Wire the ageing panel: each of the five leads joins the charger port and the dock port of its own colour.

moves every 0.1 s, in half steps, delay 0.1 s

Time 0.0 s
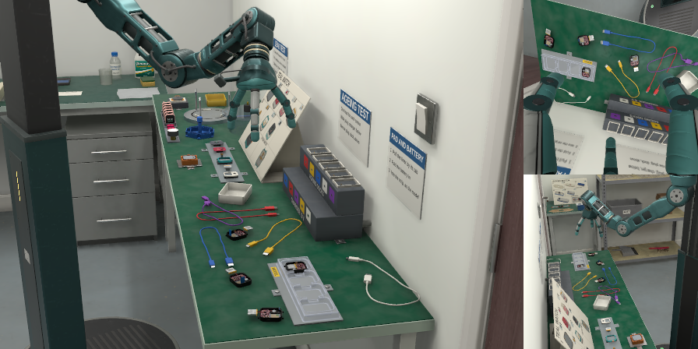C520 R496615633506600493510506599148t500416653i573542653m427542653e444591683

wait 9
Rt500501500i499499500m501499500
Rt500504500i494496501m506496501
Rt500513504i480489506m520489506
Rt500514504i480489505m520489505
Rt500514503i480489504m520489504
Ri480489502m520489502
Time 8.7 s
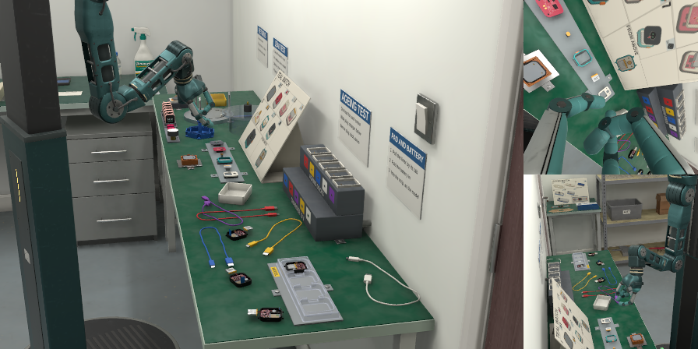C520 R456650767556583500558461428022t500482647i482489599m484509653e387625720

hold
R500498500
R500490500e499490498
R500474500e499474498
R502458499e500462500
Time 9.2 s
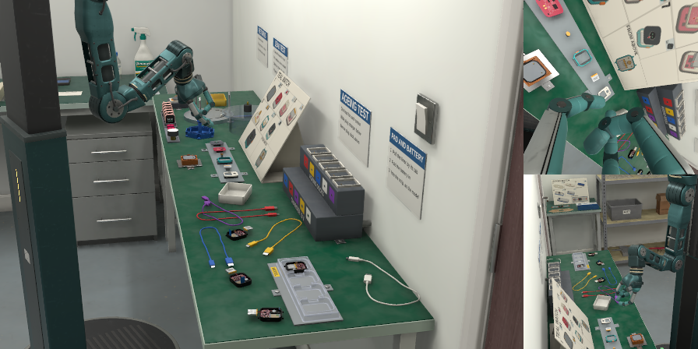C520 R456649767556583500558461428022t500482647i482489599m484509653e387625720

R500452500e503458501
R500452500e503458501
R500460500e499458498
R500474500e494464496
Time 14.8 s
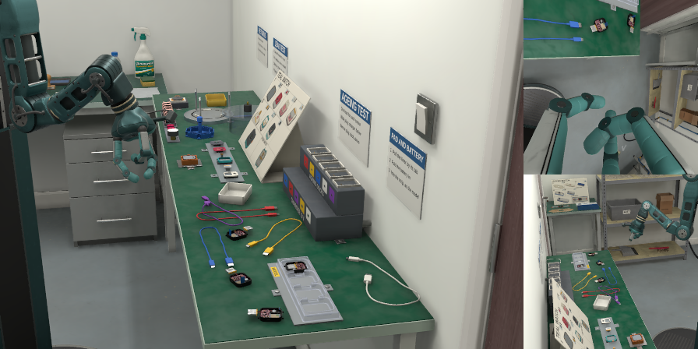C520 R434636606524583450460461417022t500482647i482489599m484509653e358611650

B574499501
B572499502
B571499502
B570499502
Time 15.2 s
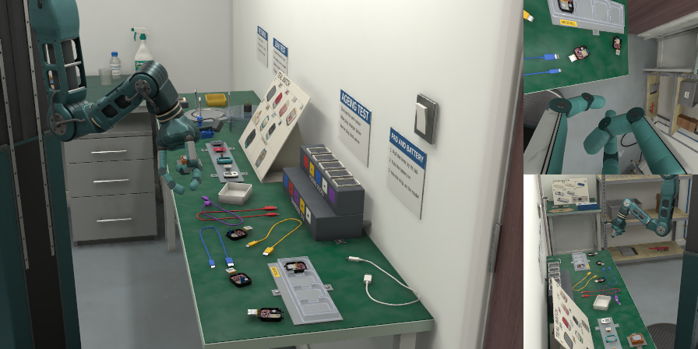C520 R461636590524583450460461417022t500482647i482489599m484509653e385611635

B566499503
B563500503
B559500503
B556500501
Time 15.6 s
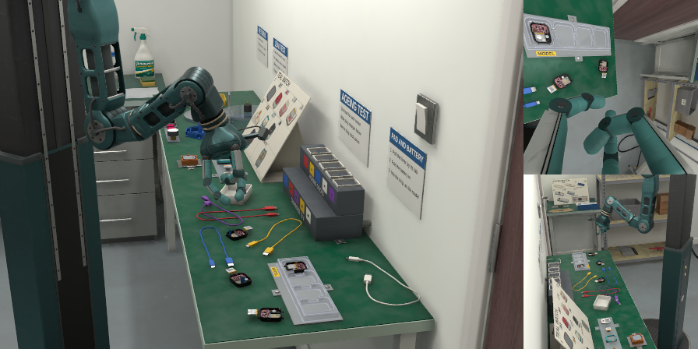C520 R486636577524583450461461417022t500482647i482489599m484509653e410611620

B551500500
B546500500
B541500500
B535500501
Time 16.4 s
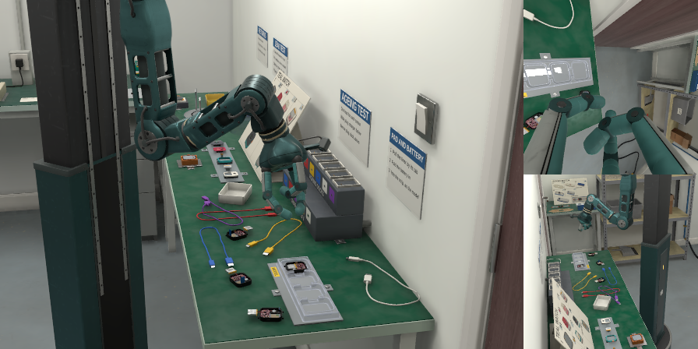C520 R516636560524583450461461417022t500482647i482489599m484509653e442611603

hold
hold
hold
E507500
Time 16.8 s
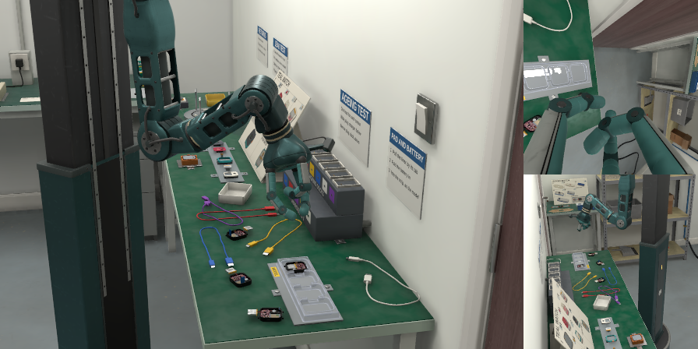C520 R517636560525583450461461417022t500482647i482489599m484509653e444611601

E524498
E549496
E578494
E606492
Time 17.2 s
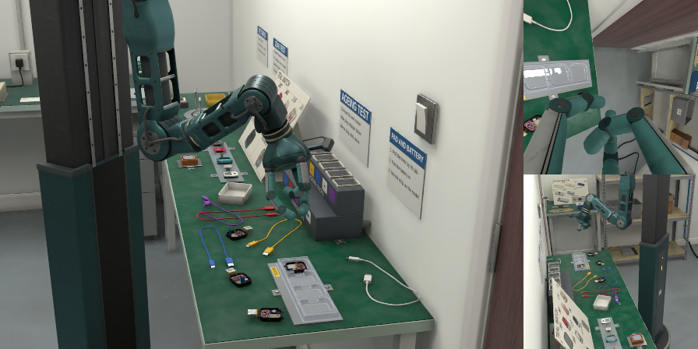C520 R517636560525583450461461417022t500482647i482489599m484509653e444611601

E630491
E649489
E662488
E669487
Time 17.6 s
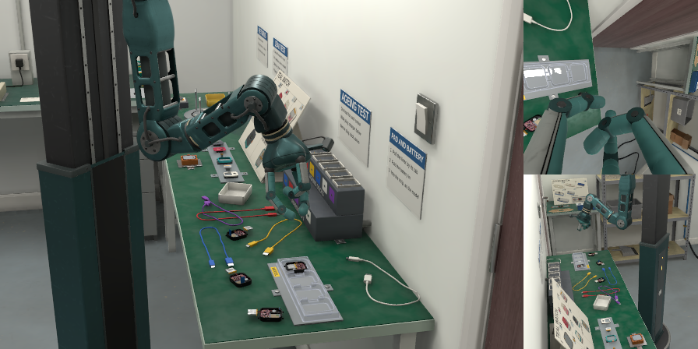C520 R517636560525583450461461417022t500482647i482489599m484509653e444611601

E669488
E662488
E649489
E630490
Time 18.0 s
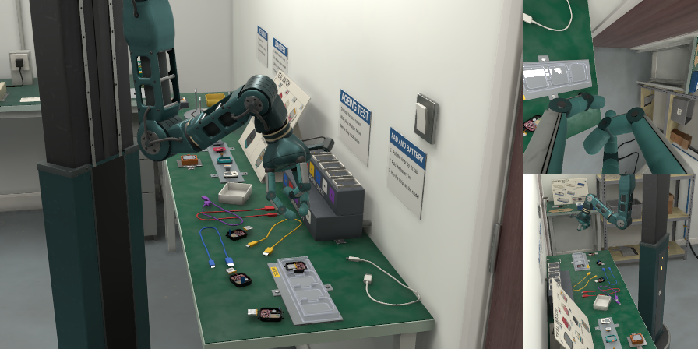C520 R517636560525583450461461417022t500482647i482489599m484509653e444611601

E606492
E577494
E546497
hold
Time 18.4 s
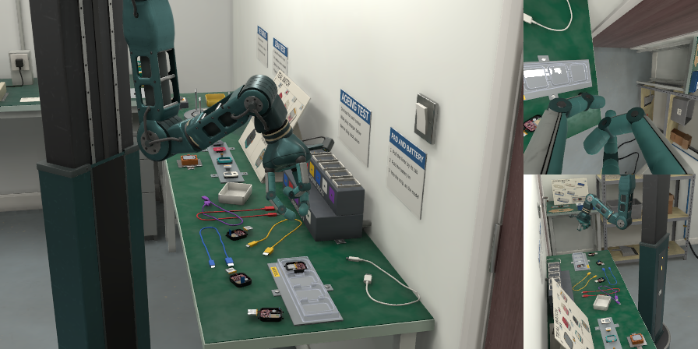C520 R517636560525583450461461417022t500482647i482489599m484509653e444611601

hold
hold
hold
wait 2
B501500501
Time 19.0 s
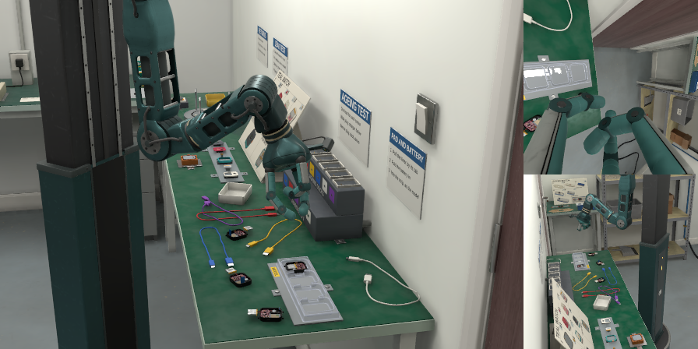C520 R517636560525583450461461417022t500482647i482489599m484509653e444611601

B500500507
B499500519
B499500534
B499500548
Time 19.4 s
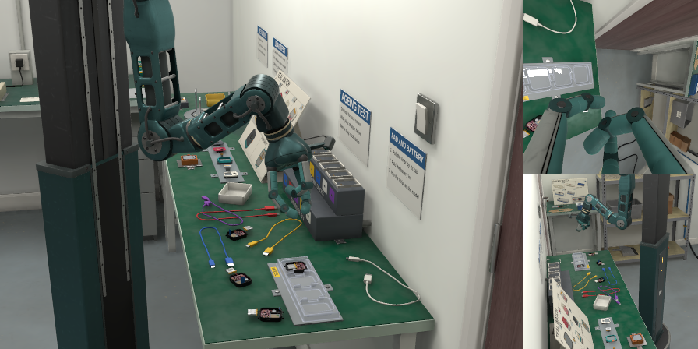C520 R518636563526583451464461415022t500482647i482489599m484509653e444611602

R501500503 B498500559
B497500567
R501500503 B497500572
B497500574
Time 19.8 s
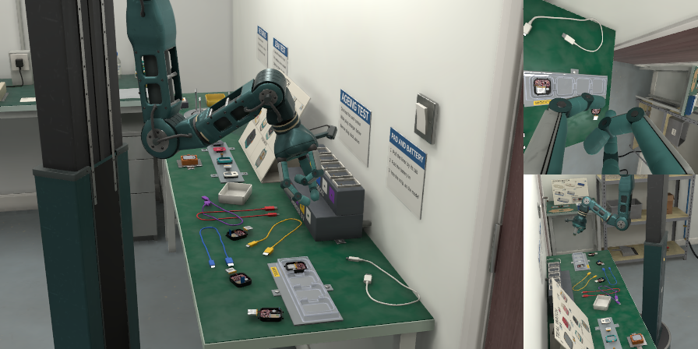C520 R525636582535583456480461410022t500482647i482489599m484509653e445611606

B497500572
B497500568
B498500561
B498500551
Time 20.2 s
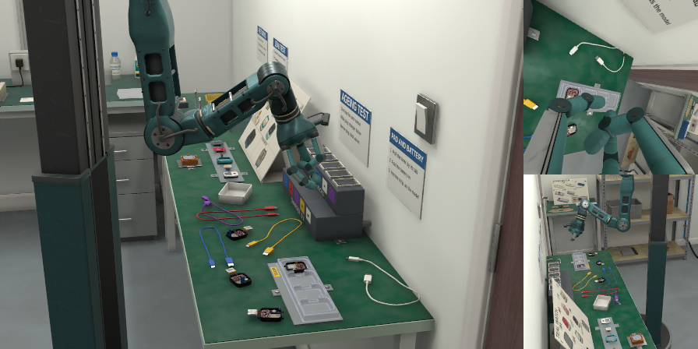C520 R528636605543583465499461408022t500482647i482489599m484509653e445611611

B499500538
R500500497 B499500524
hold
R500500497
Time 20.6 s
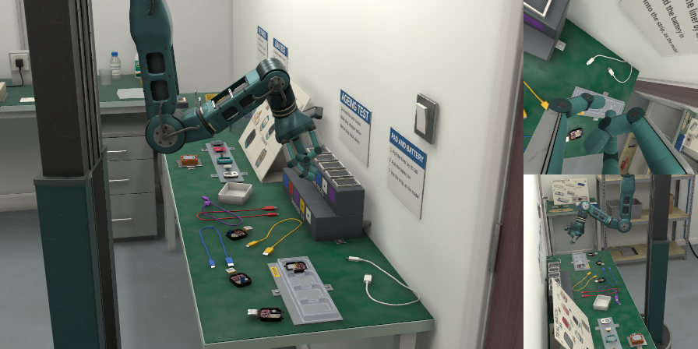C520 R528636616547583469509461408022t500482647i482489599m484509653e444611614

hold
hold
hold
hold
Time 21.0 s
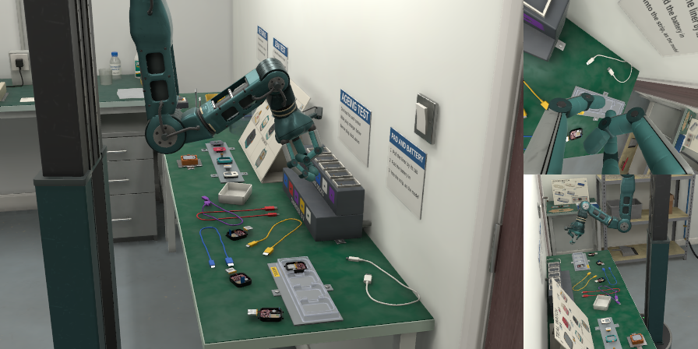C520 R528636616547583469508461408022t500482647i482489599m484509653e444611615

R497504508
R493508517500498503500
R491514526501496504500
R489518533502496506500
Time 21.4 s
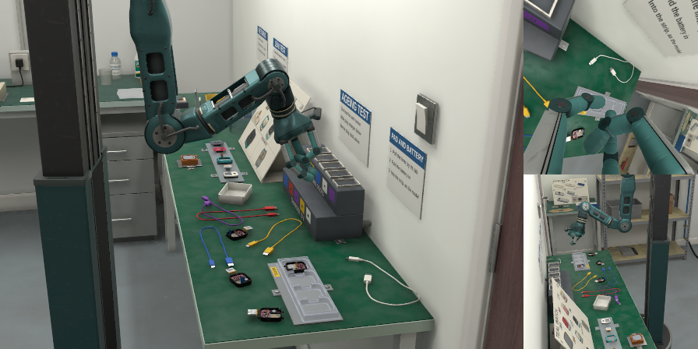C520 R527637618546583470510461408022t500482647i482489599m484509653e444611615

R483522544502496506500
R479528555502494509500
R474536568504494510500
R470540579504492510500
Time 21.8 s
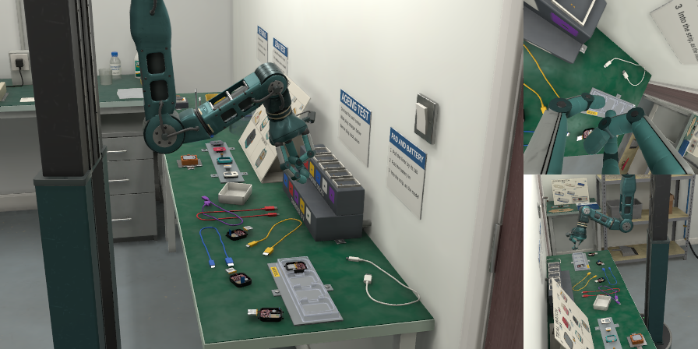C520 R523642629542586472515463408022t500482647i482489599m484509653e442611615

R467542584502490511500
R466542585503490513500
R467542587505492512500
R466544585505492512500
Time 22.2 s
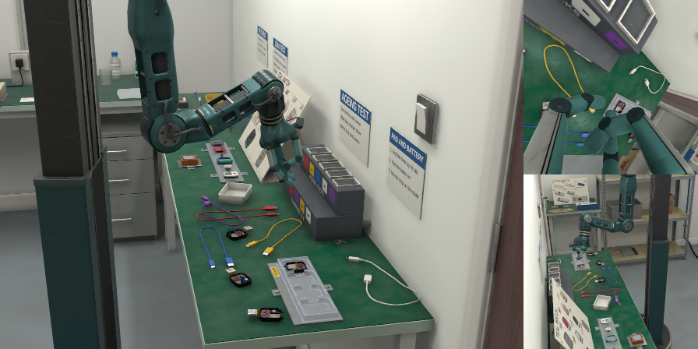C520 R516652647536590476524466409022t500482647i482489599m484509653e442611616

R466544585505490512500
R466544585505490512500
R463544585505492512500
R463544585504492510500
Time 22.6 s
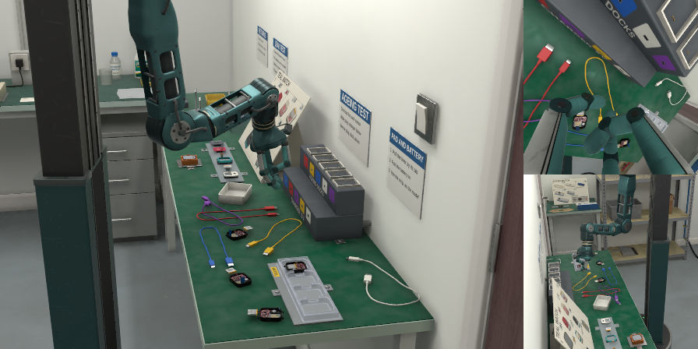C520 R508662665530593480532471410022t500482647i482489599m484509653e445611619

R464544584504492510500
R466546583504492510500
R468544573504492510500
R470542563504492510500
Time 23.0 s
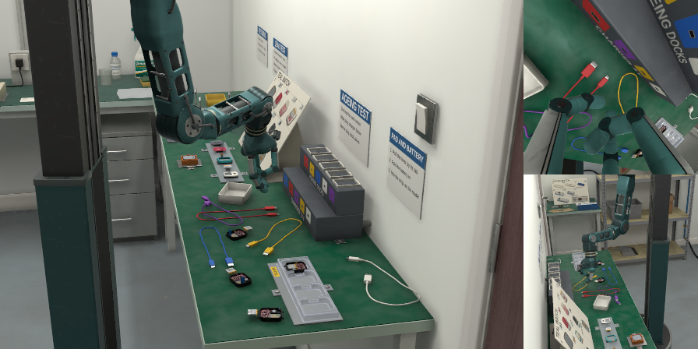C520 R500672684524595483539474412022t500482647i482489599m484509653e450610626

R476536552502494509500
R482530540502496506500
R485524532
R490518522503498503500
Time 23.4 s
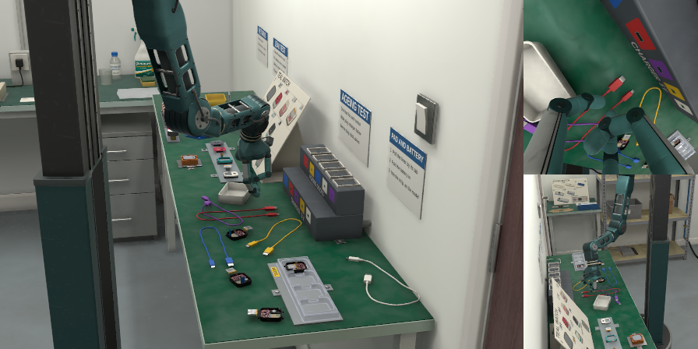C520 R495679694520597485544477413022t500482647i482489599m484509653e454608634

R494508511
hold
hold
R502500499
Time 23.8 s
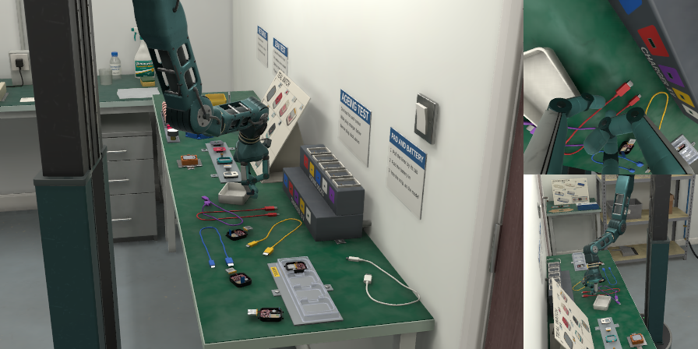C520 R494681697519597486545478413022t500482647i482489599m484509653e455607636

hold
hold
R509510492498502501500
R518518484
R521522482500504500500
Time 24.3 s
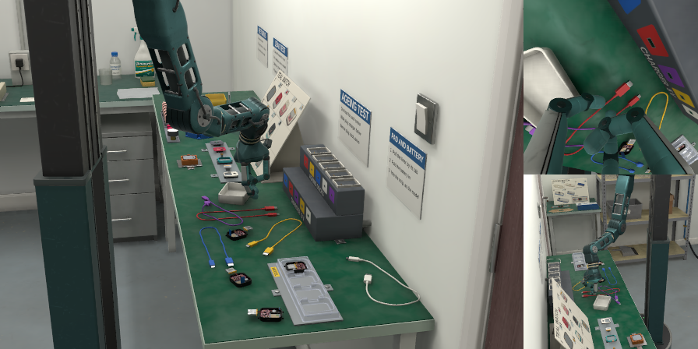C520 R495682696518597485544478413022t500482647i482489599m484509653e455607636

R520520483500504500500
R514520488
R506520495
R502520499
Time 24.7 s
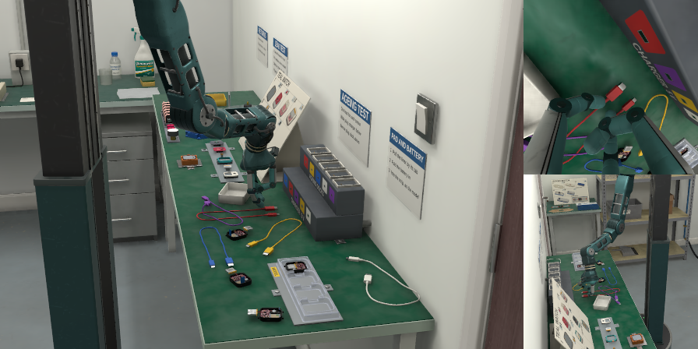C520 R499686692518597484542478412022t500482647i482489599m484509653e457607636

R500518500
R500512500
R500508500
hold
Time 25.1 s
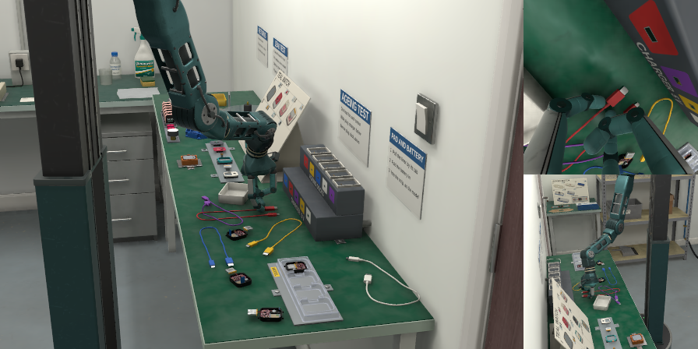C520 R499689692518597484542478412022t500482647i482489599m484509652e458606637

Rm501500501
hold
Rm501500502
Rt500511500
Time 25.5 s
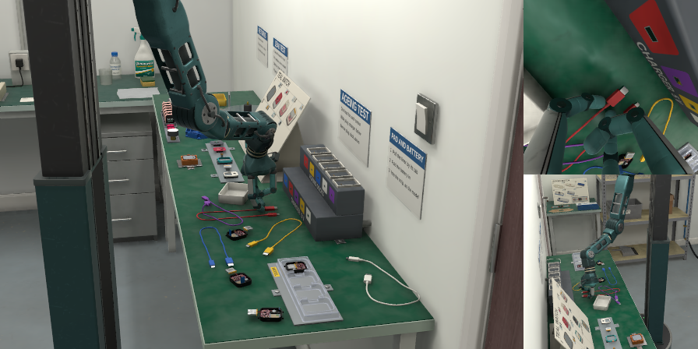C520 R499689692518597484543478412022t500482647i482489599m484509652e458606638

Rt500513500m515491493
Rt500511500m517490490
Rt500504500m516491490
Rt500503499m509495493
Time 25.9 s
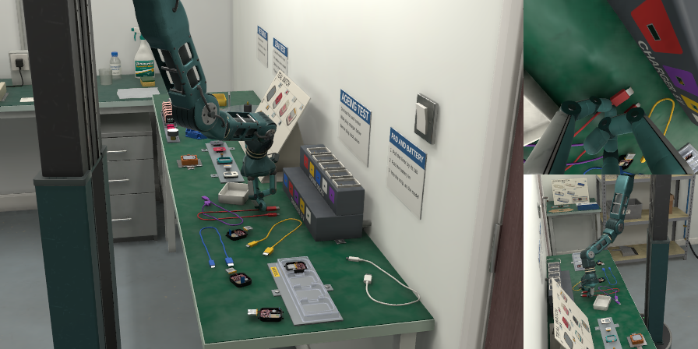C520 R499690692517597484543478412007t500493647i482489599m493504648e458606638

Rt500505495m510494492
Rt500504496m512493492
Rt500503496m512493491
Rt500505495m513493490
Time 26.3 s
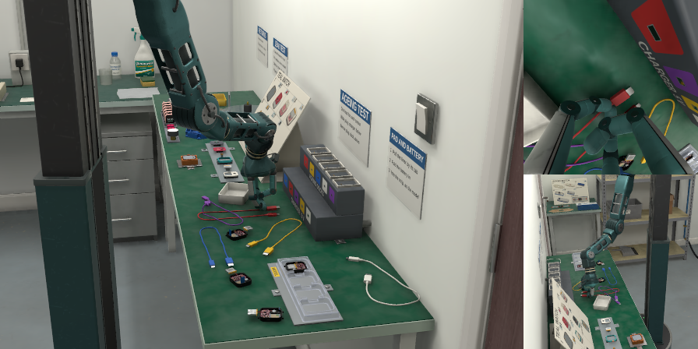C520 R499690692518597484543478412007t500492646i482489599m495503647e458606638

Rt500507494m513492490
hold
hold
R499496498
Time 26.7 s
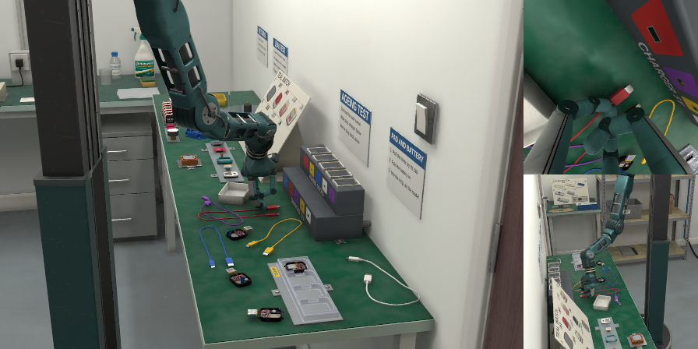C520 R499690692518597484543478412006t500491645i482489599m496502646e458606638

R500490500
R500482500
R500476500
R500470500
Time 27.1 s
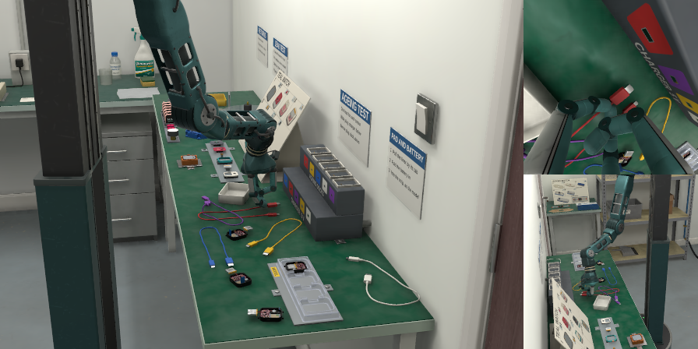C520 R499688692518597485543478412006t500491645i482489599m496502646e458606637

R500466500
R500466500
R500472500
R500484500t500504502
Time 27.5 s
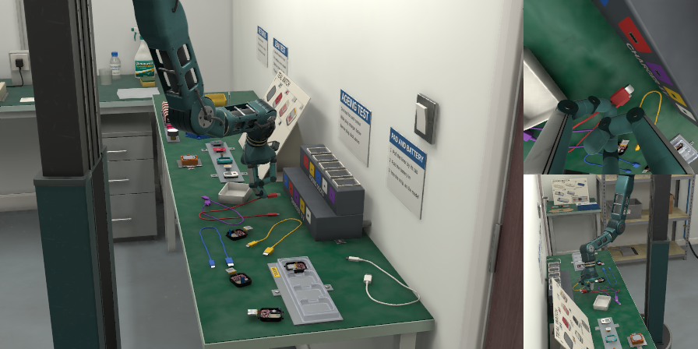C520 R499680692518597485543478412006t500491645i482489599m496502646e456607635

R500494500t500508500
Rt500512497m512493490
Rt500505499
Rt500502499
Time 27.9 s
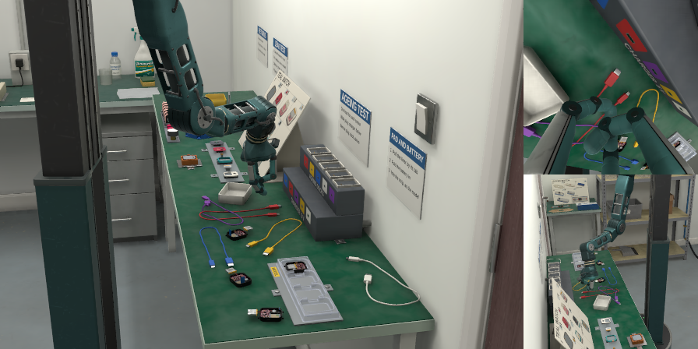C520 R499679692518597484543478412005t500493648i482489599m497502646e456607635

Rt500501499
Rt500491500m492505506
Rt500488501m487507507
Rt500490500
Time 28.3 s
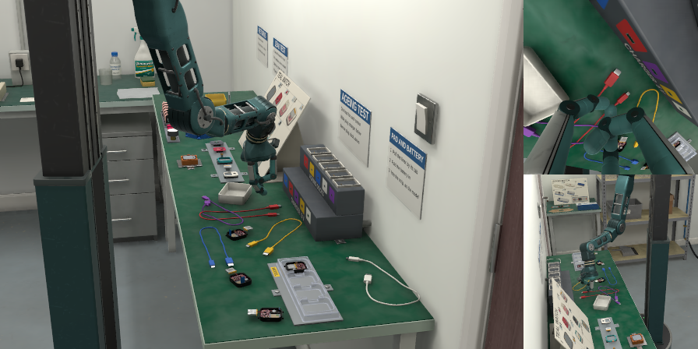C520 R499679692518597484543478412010t500487649i482489599m496503647e456607635

Rt500497498
hold
hold
Rt500501499
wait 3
